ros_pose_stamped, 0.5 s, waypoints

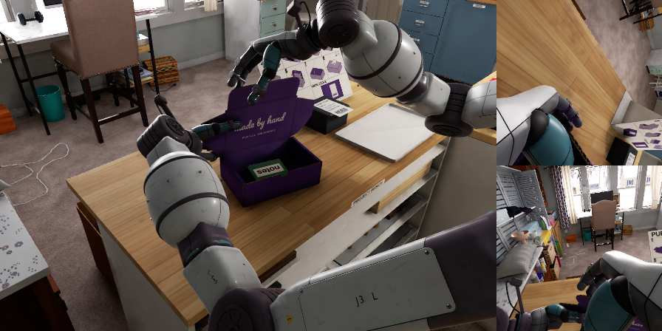R 728 86 291, 17 59 -79, 95 -31 -2, 80, tips 21 8 153, 30 108 155, 6 108 155. L 800 78 133, -13 -99 -5, -53 3 85, 71, tips 20 -13 153, 30 -102 154, 7 -106 155. Base. Camera 105 647 652, 61 -56 -57, -68 -74 0
right_pose: {position: {x: 0.7276, y: 0.0865, z: 0.2907}, orientation: {x: -0.766, y: -0.552, z: -0.259, w: 0.201}}
right_gripper: {position: 0.0802}
right_thumb: {thumb_x: 0.0214, thumb_y: 0.0077, thumb_z: 0.1535}
right_index: {index_x: 0.0301, index_y: 0.1085, index_z: 0.1546}
right_middle: {middle_x: 0.0056, middle_y: 0.1080, middle_z: 0.1546}
left_pose: {position: {x: 0.7999, y: 0.0775, z: 0.1326}, orientation: {x: 0.683, y: -0.242, z: 0.145, w: 0.674}}
left_gripper: {position: 0.0706}
left_thumb: {thumb_x: 0.0201, thumb_y: -0.0130, thumb_z: 0.1532}
left_index: {index_x: 0.0301, index_y: -0.1022, index_z: 0.1544}
left_middle: {middle_x: 0.0066, middle_y: -0.1057, middle_z: 0.1548}
base: {forward: 0.0000, left: 0.0000, turn_left: 0.000}

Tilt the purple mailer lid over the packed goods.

right_pose: {position: {x: 0.7262, y: 0.0865, z: 0.2886}, orientation: {x: -0.766, y: -0.554, z: -0.255, w: 0.202}}
right_gripper: {position: 0.0801}
right_thumb: {thumb_x: 0.0215, thumb_y: 0.0076, thumb_z: 0.1535}
right_index: {index_x: 0.0301, index_y: 0.1084, index_z: 0.1546}
right_middle: {middle_x: 0.0051, middle_y: 0.1076, middle_z: 0.1548}
left_pose: {position: {x: 0.7991, y: 0.0775, z: 0.1314}, orientation: {x: 0.683, y: -0.241, z: 0.144, w: 0.674}}
left_gripper: {position: 0.0682}
left_thumb: {thumb_x: 0.0210, thumb_y: -0.0139, thumb_z: 0.1532}
left_index: {index_x: 0.0300, index_y: -0.1019, index_z: 0.1544}
left_middle: {middle_x: 0.0063, middle_y: -0.1043, middle_z: 0.1547}
base: {forward: 0.0000, left: -0.0004, turn_left: 0.000}
